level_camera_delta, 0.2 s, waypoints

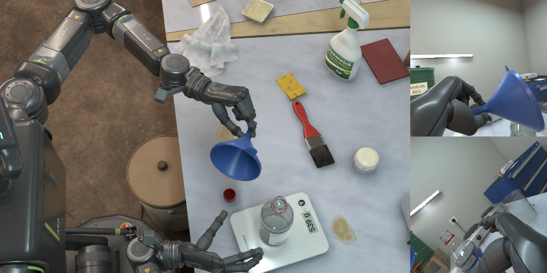R 7 1032 291, 78 4 62, 62 -13 -77, 96, tips 15 -12 123, 21 106 124, 4 107 125, -13 107 122, -28 104 102. L 31 933 491, 48 55 -68, -75 67 2, 4, tips 18 -33 124, 20 -60 126, 6 -45 63, -10 -43 56, -22 -42 51. Camera 1231, -6 89 46, 100 7 0

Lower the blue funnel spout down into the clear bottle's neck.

R500500500500500500500t500500500i500500500m500500500r500500500l501500500 L514481465461500513496t505477491i499523490m500500500r500500500l500500500
